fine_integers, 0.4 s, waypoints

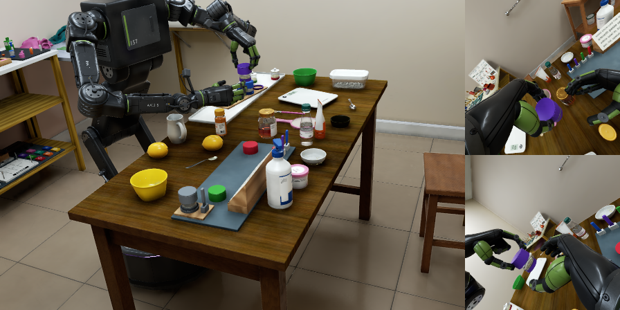R 451 102 962, -24 97 0, 97 24 -1, 66, tips 15 6 125, 21 87 125, 4 87 125, -12 88 122, -27 86 110. L 448 177 1010, 0 0 -100, -98 -20 0, 45, tips 16 -15 124, 23 -75 125, 6 -75 125, -10 -43 56, -22 -42 51. Base. Camera 1586 -1137 1514, -61 65 -45, 75 65 -9
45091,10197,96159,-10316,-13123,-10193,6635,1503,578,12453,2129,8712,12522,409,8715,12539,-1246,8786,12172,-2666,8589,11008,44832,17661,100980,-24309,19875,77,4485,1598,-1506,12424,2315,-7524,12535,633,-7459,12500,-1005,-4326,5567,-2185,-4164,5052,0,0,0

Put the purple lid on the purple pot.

44576,13822,96396,-10119,-13157,-10117,6625,1509,587,12455,2122,8679,12519,411,8732,12541,-1238,8744,12171,-2754,8946,10866,44069,15795,101110,-24894,19289,40,2981,1704,-5043,11422,2097,-5615,12018,603,-5674,11913,-1017,-4350,5548,-2146,-4165,5052,-12,40,1
